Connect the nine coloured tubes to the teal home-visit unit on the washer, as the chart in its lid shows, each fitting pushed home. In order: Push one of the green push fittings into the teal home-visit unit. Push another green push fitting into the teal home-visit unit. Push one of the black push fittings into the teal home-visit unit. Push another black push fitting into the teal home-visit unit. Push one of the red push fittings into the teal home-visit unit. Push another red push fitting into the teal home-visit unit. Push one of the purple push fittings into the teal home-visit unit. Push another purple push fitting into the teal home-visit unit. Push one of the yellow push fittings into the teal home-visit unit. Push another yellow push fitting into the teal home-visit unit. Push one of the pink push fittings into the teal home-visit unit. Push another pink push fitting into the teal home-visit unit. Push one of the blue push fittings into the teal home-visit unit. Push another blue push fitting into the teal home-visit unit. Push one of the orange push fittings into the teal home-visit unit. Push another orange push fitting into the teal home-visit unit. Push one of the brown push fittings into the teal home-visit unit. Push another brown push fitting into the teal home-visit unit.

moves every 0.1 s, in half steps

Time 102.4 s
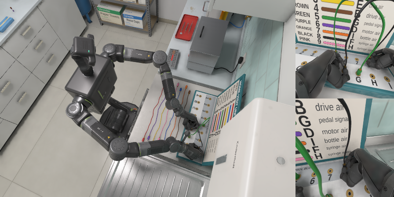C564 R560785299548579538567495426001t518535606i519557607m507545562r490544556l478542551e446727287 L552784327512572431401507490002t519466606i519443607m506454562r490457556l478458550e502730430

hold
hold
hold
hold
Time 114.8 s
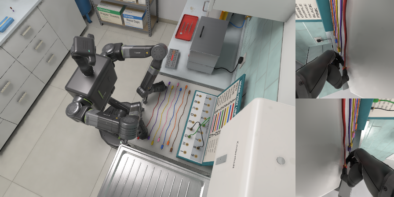C564 R462800317456557430584499446002t516535606i518558607m506545562r490543555l478542550e459715311 L504800424516558580402500520002t516466606i518442608m506455562r490457555l478458551e501712432

R500514500 L500514500
hold
L500514500
hold
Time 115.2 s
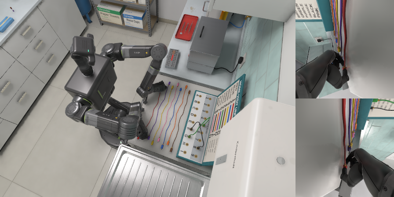C564 R462801317457557430584499446002t516535606i518558607m506545562r490543555l478542550e459715312 L504801424517558580402501519002t516466606i518442607m506455562r490457555l478458551e501713432

hold
Rt502510495i502490495m500500502r500499502l501499502 Lt502491496i502510495m500500502r500500502l501500501
Rt503518490i503483490m500500503 Lt504482490i504518489r500501502l501500502
R500514500502500502500t504524484i505478484m500500502 Lt504476485i505523484r500500501l500500501
R500512500m500500499r500501499l500500499 L500512500
R500508500i505477484 L500506500m500500499r500499499l500500499
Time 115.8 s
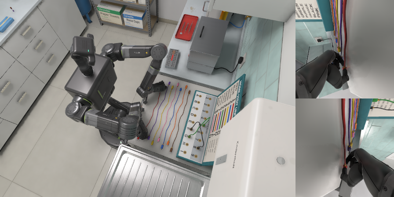C564 R462801317457557430584499446002t516535606i518558607m506545564r490542557l479541552e459715311 L504801424516558580402501519002t516465606i518442608m506455564r490457557l478458552e501713432

R500498500502500502500l500501499 L500500500t505476484
R506486500504500500500 L504488500498500502500i506523483
R510474499508502496500 L510474501492498500500
R518456503515502487500t504521486i504480486m500501499r500500499 L518456503480496499500t504477484i505521484m500500499r499500499
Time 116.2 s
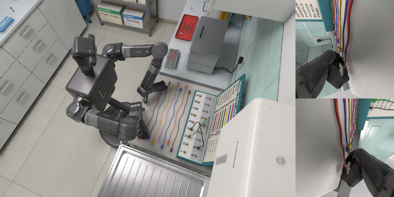C564 R463799317457560433584500446001t516535606i518558608m506545563r490543556l478542551e458712310 L505799424515560578402500519002t517466607i518443608m506455563r490457556l478459551e501710435

R522446507523504481500t503517489i503484489m500501498r499501498l500501499 L522446505470494500500t502481488i504518488m500499498r499499498l500499499e490436577
R531442510529504477500t502512493i502488493 L528442507462494500500t501485491i503514491m500499498l500499498e483440603
R537444512529504475500 L534444508460496500500t500488493i502511493e479468631
R545448516529502475500i502489493l500499500 L541448512462496500500t501488493e476500651
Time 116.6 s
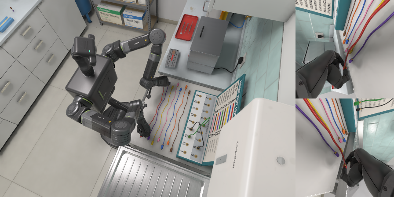C564 R470788320466577446583497444002t517535606i518558608m506546561r489544555l478543550e452701301 L511789424513577562401504515002t517466607i518443608m506454561r489456555l478458550e498700455

R549450522531502474500m500500501r500500501 L547450516462494500500m500500501r500500501l501500501e466520652
R553454527531504474500 L549454520460494500500e455534642
R554460529531504474500 L549460520460494500500t501486491i503514491e450542627
R558456529531504474500 L551458519462494500500t501486492i503513492e447530607
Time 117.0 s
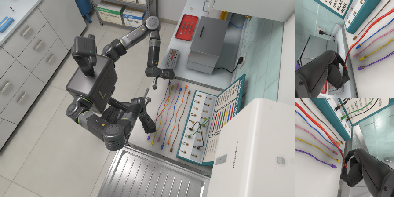C564 R481780326480591464581495441001t517535606i521557608m506546562r489544556l477542550e446696295 L521780427510591539401507509002t517466606i518443608m506454562r490456556l478458551e490705483

R558464531531504474500 L551464517462494500500t501488493i502511493
R560466533529504475500 L551466513462494500500
R560470535529502475500 L549468512462494500500
R560472537531502474500 L546472508460494500500r500501500
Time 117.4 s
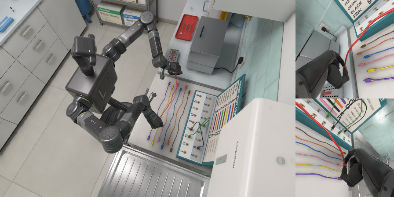C564 R494773334496599484578494438001t517535606i521557608m506546562r489544556l477542550e444695292 L532774429508599514400508503002t517466606i518443608m506454562r490456556l478458551e481710498

R560476539531504474500t503512494i500488493r500499500l501500501 L544474502460494498500
R558478539531504474500t503514492i500486491 L538478496462494498500
R556482539531502474500t503512494i500488493 L536480494462494500500
R554484539531502474500t503514492i501486491 L532484490462494500500
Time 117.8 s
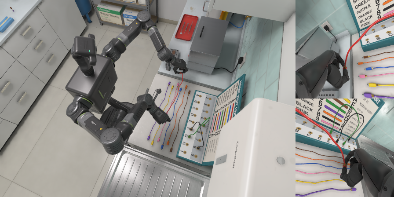C564 R508769343513599506576494435001t517535606i520557607m506546562r490543556l478542551e444699291 L540769428508599487400508496002t517466606i518443608m506454562r490457556l478458551e475713504

R552488539531504474500t503517490i502484489 L527486485460494500500t501487492i503513492
R548488538529504475500t502515491i503486491 L523488479460494500500t501488493i503512493
R546490536529504475500t502517490i504484490 L523490473460494500500
R546492534531502474500t501515492i502486492 L530492462462494500500e508500494
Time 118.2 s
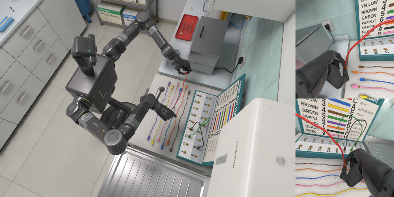C564 R519766352530592525573495432001t518535606i519557607m506546562r490543556l478542551e446704291 L546767423509592461401506490002t517466606i520443608m506454562r490457556l478458551e473716506

R550494532531502474500t502517490i504484490 L540492452464494500500
R555494527525502479500t502515491i503486491 L557492441470496500500
R561496527515502485500t502517490i503484489 L571494436478496499500t502486492i500513491l500501500
R567500525508502492500t502520488i504482488 L581500432t502484491i501515490
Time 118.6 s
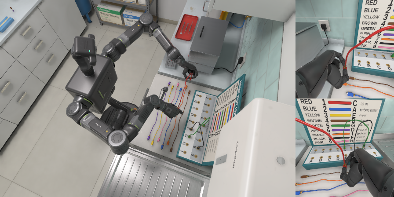C564 R531765358543582539571497430001t518535606i519557608m506546562r490543556l478542551e450711293 L558766412510581443401503486002t517465606i521443608m506454562r490457556l478458551e481716498

R569504525t503522486i505480486 L583504430t503481489i502517488e562490419
R575512520t503524484i505478483 L580512428500500498500t503479487i503520486e563492405
R577518518 L578516428t504477484i505521483e557498401
R577524514 L573524430t504476483i505522482
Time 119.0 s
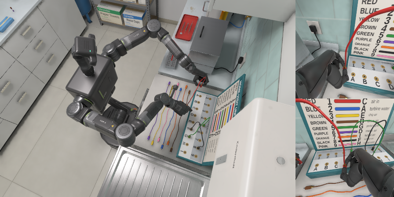C564 R547768363544581540571497430001t517535606i518557608m506546562r490543556l478542551e456715304 L575768398510580441401503486002t516465606i519443608m506454562r490457556l478459551e493714480

R573528512 L567528437t504476484
R565530509 L555528445
R554526507 L544524456
R540520504 L532520466
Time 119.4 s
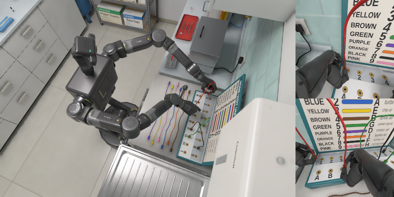C564 R561774366544581540571497430001t517535606i518557608m506546562r490543556l478542551e461722315 L587774386510580441401503486001t516465606i519443608m506454562r490457556l478459551e500719464

R528514503e510534534 L523516475
R514506499e505528518 L511506487t504478485i504521483
Rt503521487i505481486e502518508 L502500494t504482489i504518487m500500499r500499499l500499499
Rt502516490i503484489m500500499r500501498l500501499 Lt503486492i503514491r500499498
